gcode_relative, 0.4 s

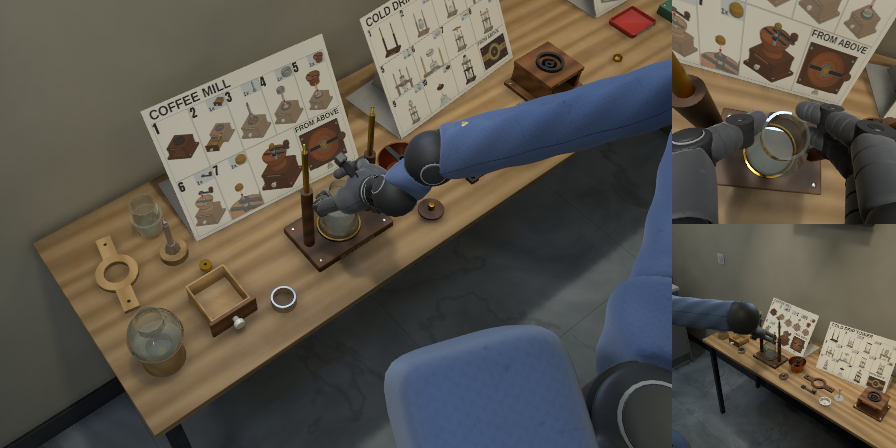R 788 -422 925, 72 -8 -69, 6 -98 18, 33, tips 0 -29 176, 15 21 175, -15 32 178. Base. Camera 51 143 2059, 47 -36 -81, -61 -79 0

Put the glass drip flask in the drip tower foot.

G91 G1 X1.2 Y0.0 Z-12.2 A0.0 B0.0 C0.0 S18.2
